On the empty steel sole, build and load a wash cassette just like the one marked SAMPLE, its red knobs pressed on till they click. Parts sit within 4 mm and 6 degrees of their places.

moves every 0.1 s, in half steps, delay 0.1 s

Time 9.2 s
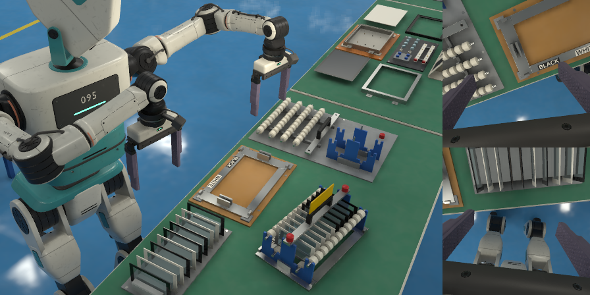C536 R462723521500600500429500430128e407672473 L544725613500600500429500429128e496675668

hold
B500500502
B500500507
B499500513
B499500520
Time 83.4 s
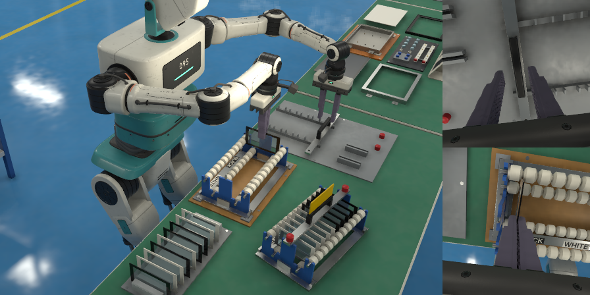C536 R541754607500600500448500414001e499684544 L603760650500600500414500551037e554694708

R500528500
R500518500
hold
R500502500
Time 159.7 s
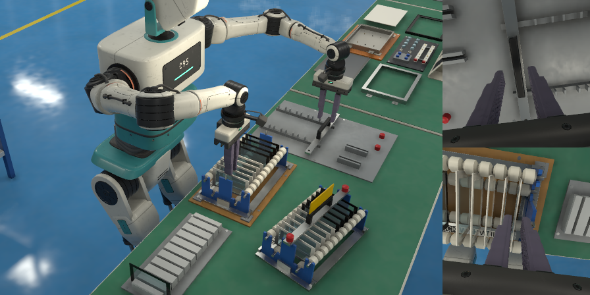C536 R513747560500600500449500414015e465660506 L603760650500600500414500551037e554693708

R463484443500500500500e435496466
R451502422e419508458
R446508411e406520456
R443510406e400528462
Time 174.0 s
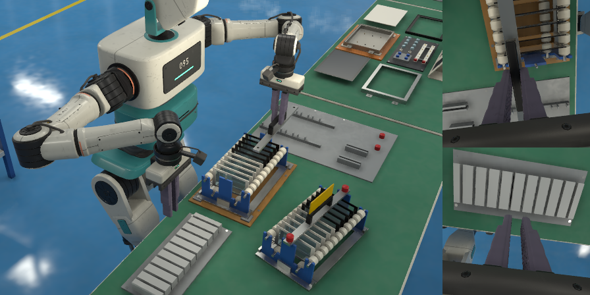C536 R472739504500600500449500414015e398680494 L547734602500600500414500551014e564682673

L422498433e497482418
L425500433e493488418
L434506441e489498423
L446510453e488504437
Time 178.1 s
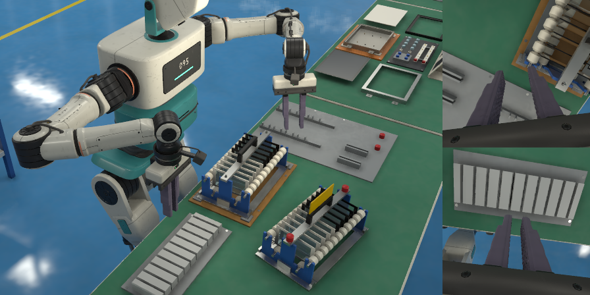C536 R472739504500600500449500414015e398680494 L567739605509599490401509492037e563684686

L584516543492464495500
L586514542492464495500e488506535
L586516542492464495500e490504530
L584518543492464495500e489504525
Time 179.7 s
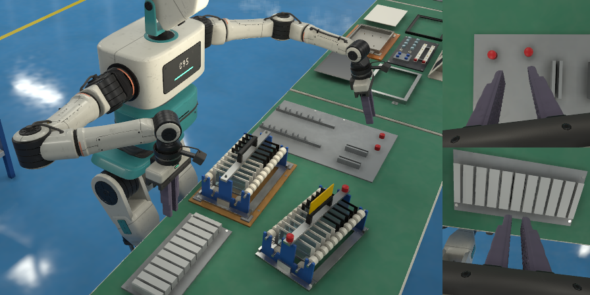C536 R472739504500600500449500414015e398680494 L643755643533594492467503406037e560692694

L565552531494472494500
L545558520497482495500
L522546510498490497500
L507528500
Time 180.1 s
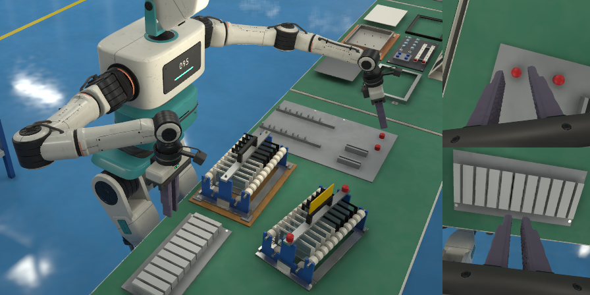C536 R472739504500600500449500414015e398680494 L658768651537593495488500401037e563698681

hold
L501502497502500499500
hold
hold
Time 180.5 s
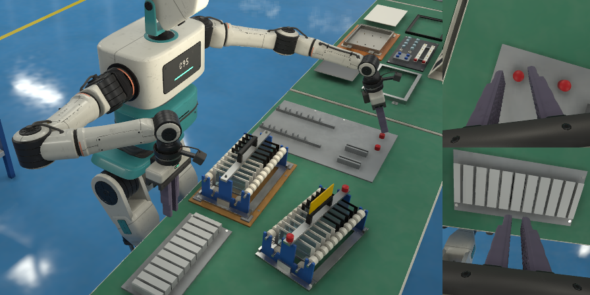C536 R472739504500600500449500414015e398680494 L658770651538592496489500401037e563699681

L501522497
L500542496
L498542497
L499524498
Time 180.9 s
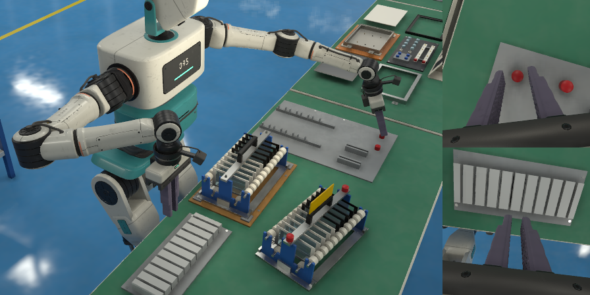C536 R472739504500600500449500414015e398680494 L658775650538593496489500401037e563701678

L500510500
L502502499
hold
L500500500500500500463
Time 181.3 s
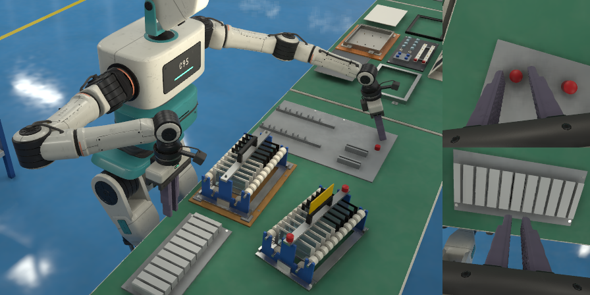C536 R472739504500600500449500414015e398680494 L658778650538592496489500401037e562703677

hold
hold
hold
hold
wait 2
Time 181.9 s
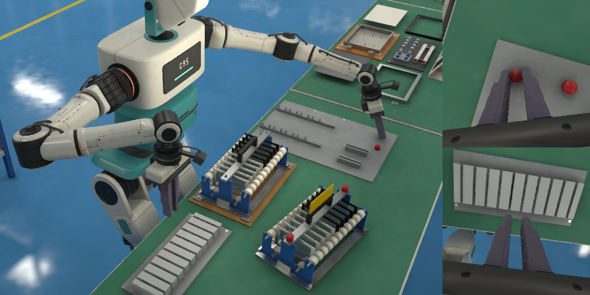C536 R472739504500600500449500414015e398680494 L658778650538592496489500401019e562703677

hold
L500472500
L499440498
L495414499e501454529
L490402495500502500500
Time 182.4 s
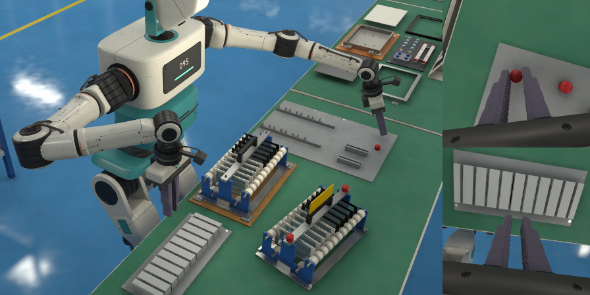C536 R472739504500600500449500414015e398680494 L658771650538592496489500401019e563700680

L475402485
L458408474498504501500
L442424462500506500500
L428442454501506502500
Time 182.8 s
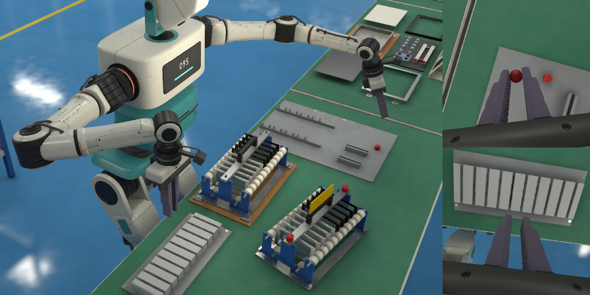C536 R472739504500600500449500414015e398680494 L651748646539592495487500401019e561689691

L418460449499506503500
L413474445499506503500e493488523
L409486442499508503500e493490516
L410494440499508503500e499496505
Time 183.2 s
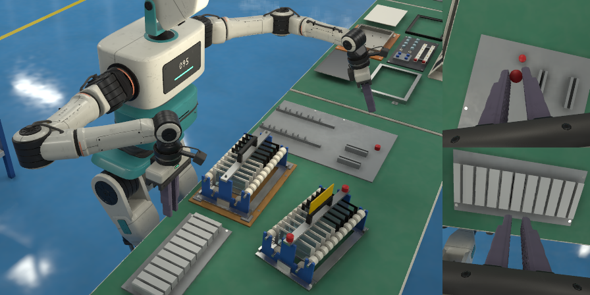C536 R472739504500600500449500414015e398679494 L633739634539592493482500402019e559686697

L408498441499508503500e500498500
L407498439501508502500e504496491
L407498439501508502500e505496485
L407498439499508503500e508498479
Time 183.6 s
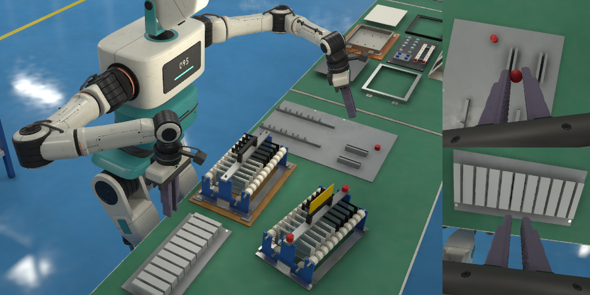C536 R472739504500600500449500414015e398679494 L613738621538592491477500403019e560686696

L408498441499508503500e509496472
L410498440499508503500
L410496440501508502500
L408494441501508502500
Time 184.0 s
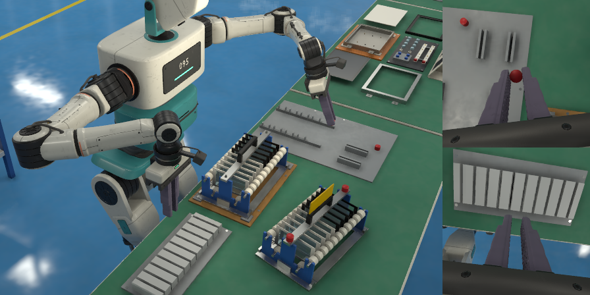C536 R472739504500600500449500414015e398680494 L593737608537592489471500404019e562685688

L408496441498508501500
L409496442498508501500
L409496442501508502500e507488430
L410496440501508502500e505486427
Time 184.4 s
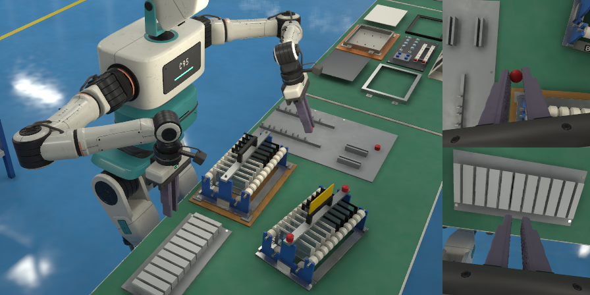C536 R472739504500600500449500414015e398680494 L572736595536592487465500406019e564683675

L410496440500508500500e500490418
L409496442500508500500e495490419
L409496442498508501500
L409496442499508503500
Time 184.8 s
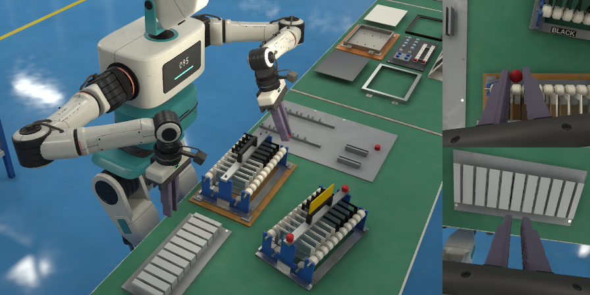C536 R472739504500600500449500414015e398680494 L552735582536592485460500408019e563681656

L410494440501508502500e476486409
L411494441500508500500e465462411
L409494442498508501500e459462417
L409496442498508501500
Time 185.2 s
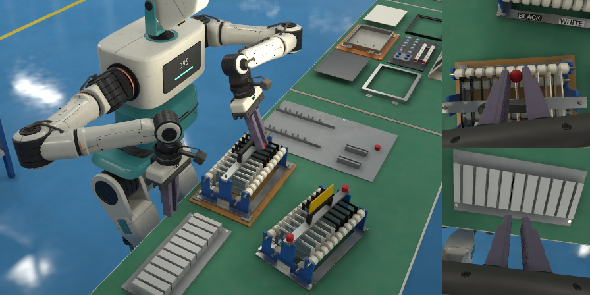C536 R472739504500600500449500414015e398680494 L535734571535592483455501411019e558677640

L411502441498508501500
L416510446498508501500
L436524459498508501500
L458536474
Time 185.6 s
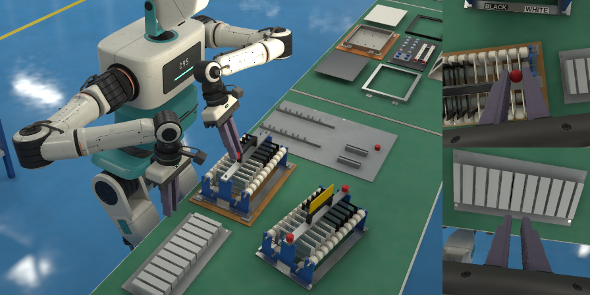C536 R472739504500600500449500414015e398680494 L513736557533592481450500414019e545676620

L481534488
L495524496
L500512500
hold
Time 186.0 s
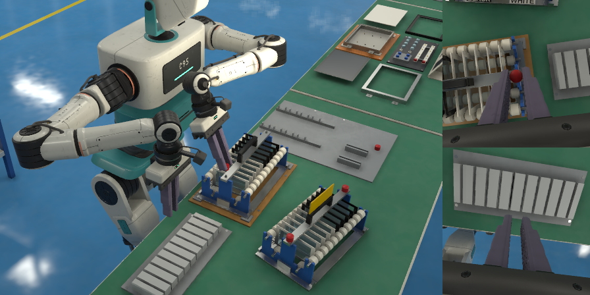C536 R472739504500600500449500414015e398680494 L509742554533592480449500414019e544679617

hold
hold
L500512500
L502522499
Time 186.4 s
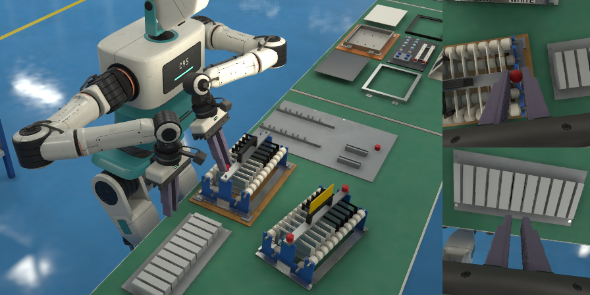C536 R472739504500600500449500414015e398680494 L509743555533592480449500414019e544679618

L502524499
L500522500
L498522501
L500520500
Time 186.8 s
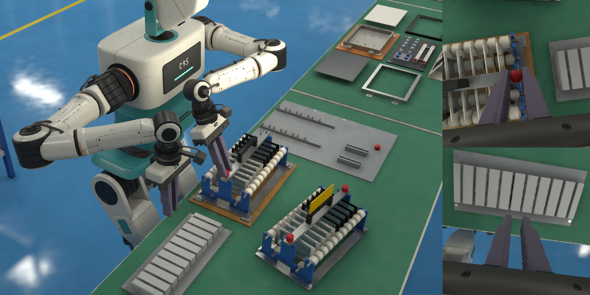C536 R472739504500600500449500414015e398680494 L510748554533592480449500414019e544682617

L500518500
L501522502e500500500
Le500502500
hold
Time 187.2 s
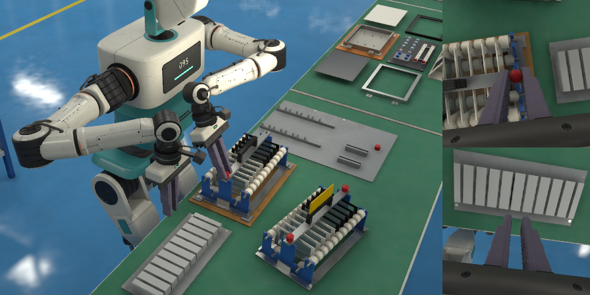C536 R472739505500600500449500414015e398680494 L510749554534592479449499414020e544681617

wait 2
L498510501
L498502501
L498498501
L498496501
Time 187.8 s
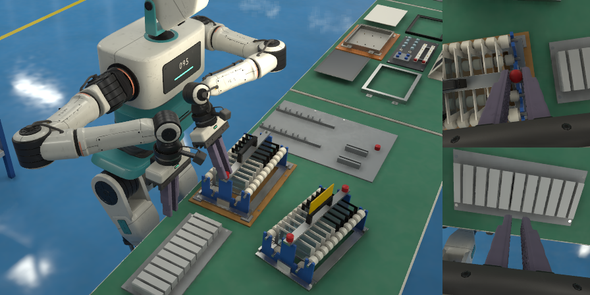C536 R472739504500600500449500414015e398680494 L510749554533592480449500414019e544682617

L498494501
hold
hold
L500494500500500500518
hold
